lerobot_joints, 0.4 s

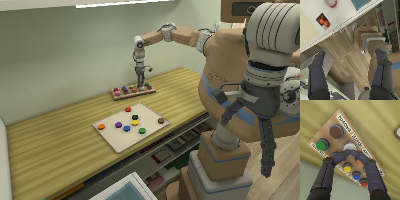R joints 101 70 -120 71 -72 10 33, 338 -589 65, 0 0 -100, 51 86 0, 0, tips 0 -6 146, 0 7 147. L joints 11 147 23 131 -59 60 -113, 224 341 370, 0 0 -100, 0 -100 0, 126, tips 0 75 146, 0 -74 147. Torso joints 546. Base. Camera 465 595 661, -13 -84 -52, -98 17 -3
{"right_j1.pos": 101.0, "right_j2.pos": 69.8, "right_j3.pos": -120.0, "right_j4.pos": 71.1, "right_j5.pos": -71.8, "right_j6.pos": 9.9, "right_j7.pos": 32.8, "right_grip.pos": 0, "right_thumb_x.pos": 0.0, "right_thumb_y.pos": -5.9, "right_thumb_z.pos": 145.9, "right_index_x.pos": 0.0, "right_index_y.pos": 6.9, "right_index_z.pos": 146.8, "left_j1.pos": 11.0, "left_j2.pos": 146.5, "left_j3.pos": 22.5, "left_j4.pos": 131.4, "left_j5.pos": -58.6, "left_j6.pos": 59.6, "left_j7.pos": -113.4, "left_grip.pos": 100, "left_thumb_x.pos": 0.0, "left_thumb_y.pos": 74.6, "left_thumb_z.pos": 146.0, "left_index_x.pos": 0.0, "left_index_y.pos": -74.1, "left_index_z.pos": 146.5, "t1.pos": 546.1, "forward.pos": 0.0, "left.pos": 0.0, "turn_left.pos": 0.0}

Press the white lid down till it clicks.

{"right_j1.pos": 97.6, "right_j2.pos": 68.9, "right_j3.pos": -120.1, "right_j4.pos": 69.9, "right_j5.pos": -68.6, "right_j6.pos": 10.4, "right_j7.pos": 33.1, "right_grip.pos": 0, "right_thumb_x.pos": 0.0, "right_thumb_y.pos": 12.5, "right_thumb_z.pos": 136.3, "right_index_x.pos": 0.0, "right_index_y.pos": -19.0, "right_index_z.pos": 132.0, "left_j1.pos": 10.6, "left_j2.pos": 146.7, "left_j3.pos": 22.6, "left_j4.pos": 131.1, "left_j5.pos": -58.5, "left_j6.pos": 59.5, "left_j7.pos": -113.4, "left_grip.pos": 100, "left_thumb_x.pos": 0.0, "left_thumb_y.pos": 74.6, "left_thumb_z.pos": 146.0, "left_index_x.pos": 0.0, "left_index_y.pos": -74.1, "left_index_z.pos": 146.5, "t1.pos": 545.9, "forward.pos": 0.0, "left.pos": 0.0, "turn_left.pos": 0.0}
